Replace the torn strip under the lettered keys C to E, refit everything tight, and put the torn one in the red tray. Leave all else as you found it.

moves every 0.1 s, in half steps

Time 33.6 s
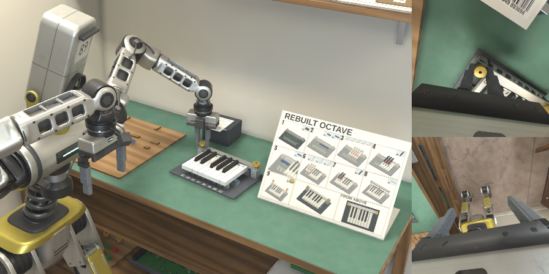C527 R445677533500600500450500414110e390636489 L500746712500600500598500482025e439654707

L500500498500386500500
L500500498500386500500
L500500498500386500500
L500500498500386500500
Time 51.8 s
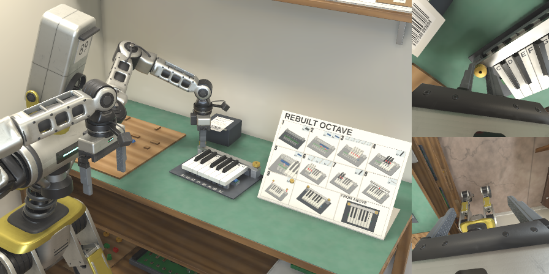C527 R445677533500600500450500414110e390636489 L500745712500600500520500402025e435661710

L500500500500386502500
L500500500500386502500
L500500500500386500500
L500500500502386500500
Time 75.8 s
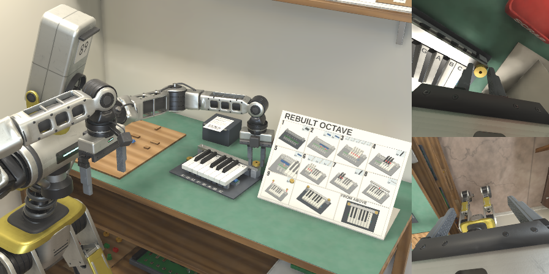C527 R445677533500600500450500414110e390636489 L548746677504600497592495461031e476693696

L500500500504616496500
L500500498504618496500
L500500500504618496500
L500500500504618496500
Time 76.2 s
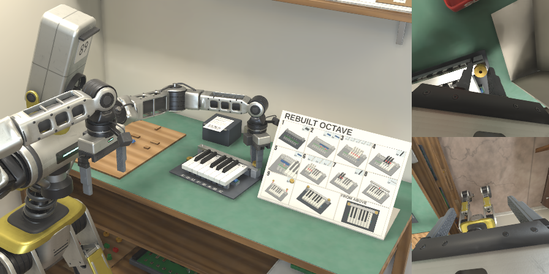C527 R445677533500600500450500414110e390636489 L548746676504600497538496408031e476693696

L500500500504616496500
L500500500504616496500
L500500500504618496500
L500500500504618496500
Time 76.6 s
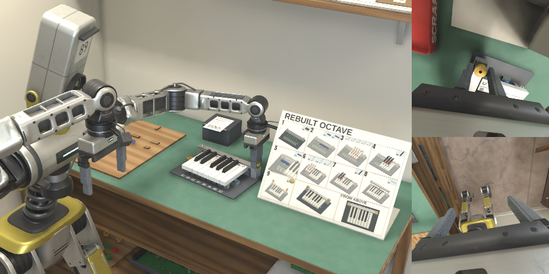C527 R445677533500600500450500414110e390636489 L548745677504600497442499418031e476693696

L500500500504618496500
L500500500504616496500
L500500500506616496500
L500500500506618496500
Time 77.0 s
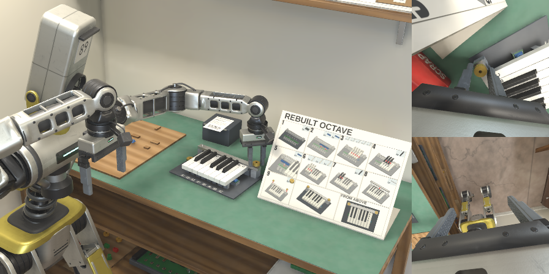C527 R445677533500600500450500414110e390636489 L548745677504600497400503493031e476693696

L500500500504618496500
L500500500504618496500e498494502
L500500500504616496500
L500500500504616496500
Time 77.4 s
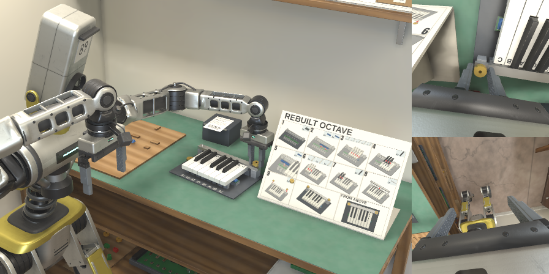C527 R445677533500600500450500414110e390636489 L548745676504600497432505573031e476692696

L500500500504610496500
L500500500502568498500
L500500500500524500500
hold
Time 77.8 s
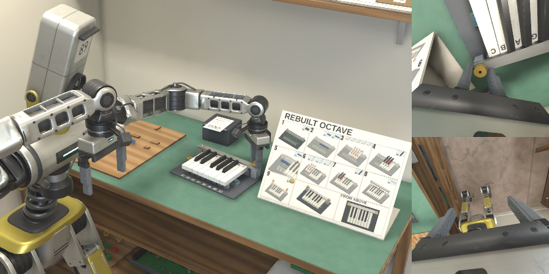C527 R445677533500600500450500414110e390636489 L548746677503600497468504595031e476693696

hold
L500500500498450500469
L500500500498400502500
L500500500496384504500
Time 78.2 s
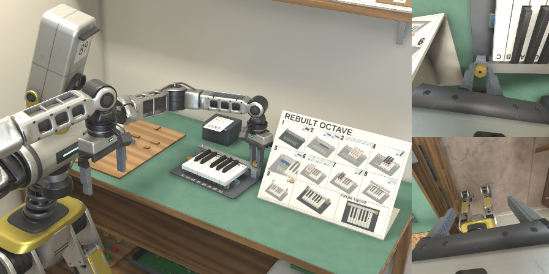C527 R445677533500600500450500414110e390636489 L548746676504600497436505577023e476693696

L500500500494382504500
L500500500494382504500
L500500500494382504500
L500500500494382504500
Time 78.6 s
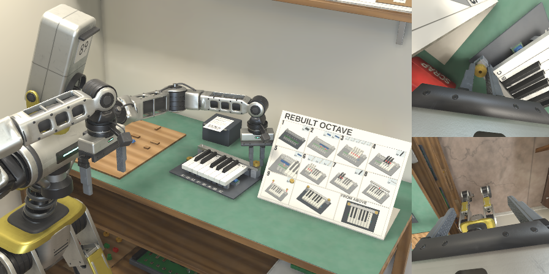C527 R445677533500600500450500414110e390636489 L548745676504600497401503487023e476693696

L500500500496382504500e498492502
L500500500496384504500
L500500500496384504500
L500500500494382504500
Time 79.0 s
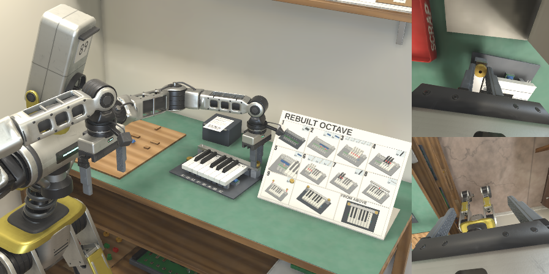C527 R445677533500600500450500414110e390636489 L548745677504600498447500415023e476692697

L500498500494382504500
L500498500494382504500
L500498500494382504500
L500500500492382504500
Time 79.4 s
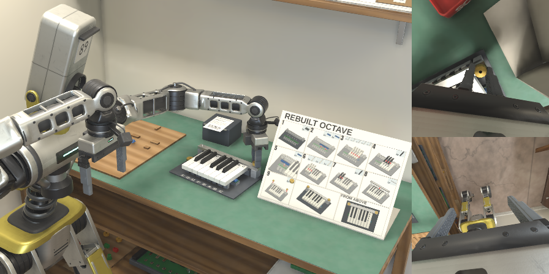C527 R445677533500600500450500414110e390636489 L548745677504600499523498403023e476692696

L500500500492382504500
L500500500492382504500
L500500500494384502500
L500500500494384502500
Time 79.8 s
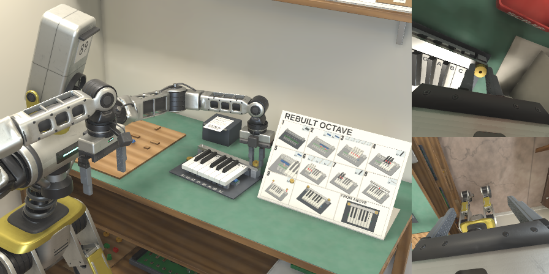C527 R446677533500600500450500414110e390636489 L548745676503600498590496456023e476693696

L500500500494390502500
L500500500496432502500
L500500500498476500500
hold
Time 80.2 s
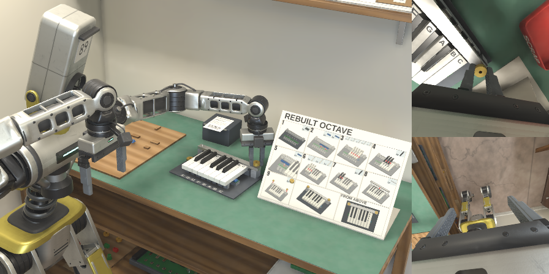C527 R445677533500600500450500414110e390636489 L548745676504600497600497508023e476693696

hold
L500500500502550498510
L500500500502600496508
L500500500502616496500
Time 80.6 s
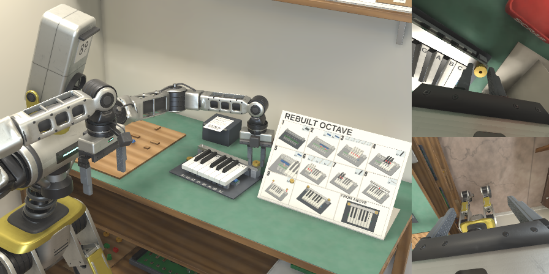C527 R445677533500600500450500414110e390636489 L548745677504600497592495461031e476693696

L500498500504616496500
L500500500504618496500
L500500500504618496500
L500500500504618496500
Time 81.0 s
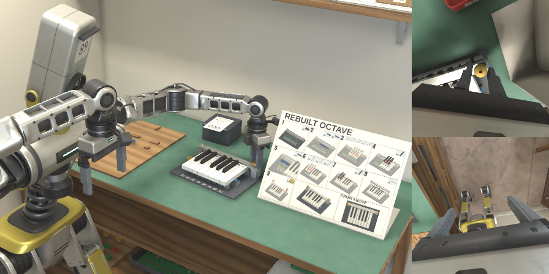C527 R445677533500600500450500414110e390636489 L548745677503600497528496404031e476693696

L500500500504618496500
L500500500504616496500
L500500500504616496500
L500500500504618496500e498494502
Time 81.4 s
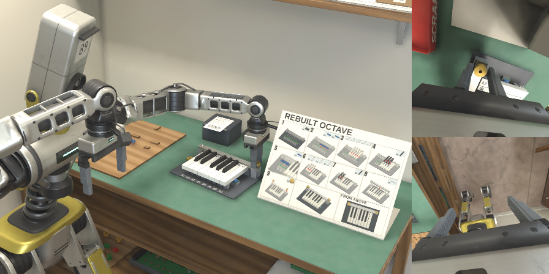C527 R445677533500600500450500414110e390636489 L548745677504600497452499412031e476693696

L500500500504618496500
L502498500504618496500
L500500500504618496500
L500500500504616496500
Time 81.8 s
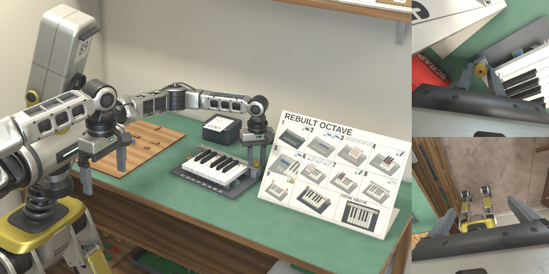C527 R445677533500600500450500414110e390636489 L548745677504600497400503493031e476693696

L500500500504616496500
L500500500504618496500
L500500500504618496500
L500500500504616496500
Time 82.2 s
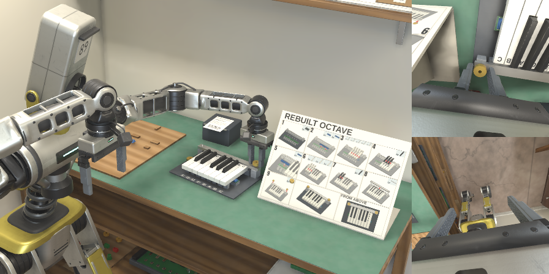C527 R445677533500600500450500414110e390636489 L548745677503600497425505565031e476693696

L500500500504608496500
L500500498502568498500
L500500500500524498500
hold
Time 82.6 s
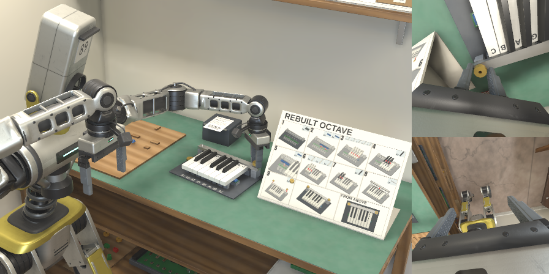C527 R445677533500600500450500414110e390636489 L548745677504600497468504595031e476693697

L500500500500500500500
hold
L500500500500492500469
L500500500498450502500
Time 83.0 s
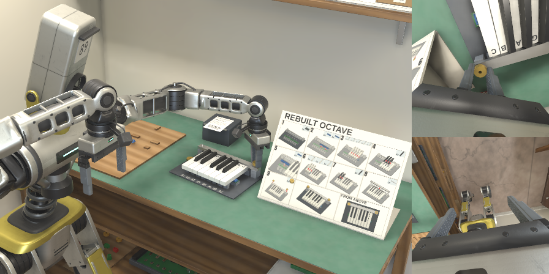C527 R445677533500600500450500414110e390636489 L548745676504600497466504594025e476692697

L500500500496406504500
L500500500496386504500
L500500500496382504500
L500500500496382504500e498492502
